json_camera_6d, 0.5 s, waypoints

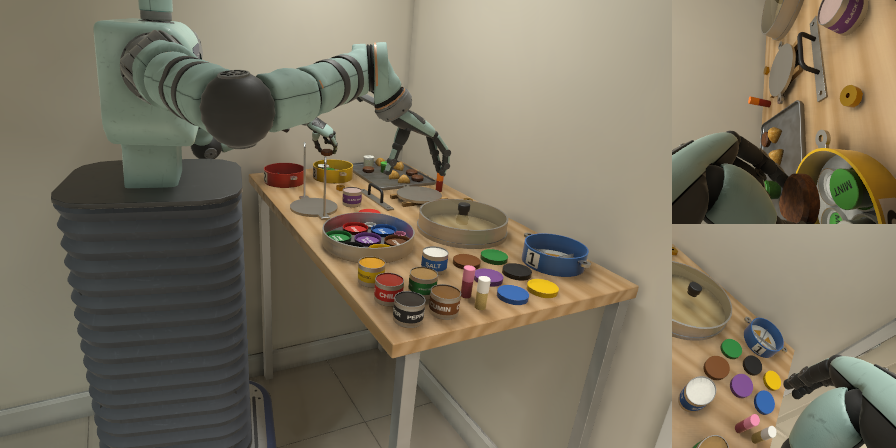R 143 -100 919, -3 92 38, 98 -4 18, 81, tips 13 -10 103, 18 89 104, 3 90 105. L -28 -236 1622, 12 67 73, -94 -15 29, 21, tips 13 -15 104, 13 -62 105, 6 -37 56. Base. Camera 503, 3 -92 -38
{"right": {"position": [0.143, -0.100, 0.919], "rotation": [-0.187, -0.383, 0.905, 0.982, -0.043, 0.185], "gripper": 0.081, "thumb": [0.013, -0.010, 0.103], "index": [0.018, 0.089, 0.104], "middle": [0.003, 0.090, 0.105]}, "left": {"position": [-0.028, -0.236, 1.622], "rotation": [-0.306, 0.725, -0.618, -0.944, -0.148, 0.294], "gripper": 0.021, "thumb": [0.013, -0.015, 0.104], "index": [0.013, -0.062, 0.105], "middle": [0.006, -0.037, 0.056]}, "base": [0.000, 0.000, 0.000]}

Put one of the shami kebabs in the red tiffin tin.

{"right": {"position": [0.143, -0.100, 0.919], "rotation": [-0.187, -0.384, 0.904, 0.982, -0.043, 0.184], "gripper": 0.081, "thumb": [0.013, -0.010, 0.103], "index": [0.018, 0.089, 0.104], "middle": [0.003, 0.090, 0.105]}, "left": {"position": [-0.150, -0.214, 1.637], "rotation": [-0.308, 0.721, -0.621, -0.944, -0.152, 0.292], "gripper": 0.007, "thumb": [0.013, -0.022, 0.104], "index": [0.013, -0.056, 0.105], "middle": [0.006, -0.037, 0.057]}, "base": [0.000, 0.000, 0.000]}
